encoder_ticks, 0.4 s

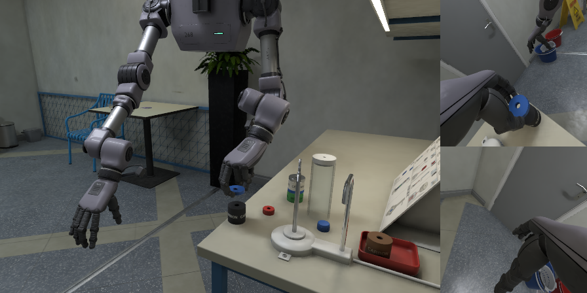R joints 39 -6 19 164 22 -165, 617 -82 786, 0 0 -100, 100 0 0, 96, tips 15 -12 123, 26 105 124, 5 106 125, -16 106 122, -40 102 103. L joints 6 8 97 29 -72 -35, 499 257 913, 0 0 -100, -82 57 0, 37, tips 15 -20 124, 23 -74 126, 5 -70 125, -12 -43 56, -28 -40 51. Torso joints 601. Base. Camera 1162 443 1226, -91 -32 -28, -33 94 0
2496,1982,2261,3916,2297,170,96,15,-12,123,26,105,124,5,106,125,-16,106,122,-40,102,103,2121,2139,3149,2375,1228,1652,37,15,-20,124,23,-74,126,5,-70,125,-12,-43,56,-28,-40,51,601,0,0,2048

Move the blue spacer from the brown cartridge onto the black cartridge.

2494,1982,2264,3918,2298,168,96,15,-12,123,26,105,124,5,106,125,-16,106,122,-40,102,103,2125,2143,3097,2387,1270,1628,22,16,-30,122,22,-67,124,5,-69,125,-12,-43,56,-27,-40,51,601,0,0,2048
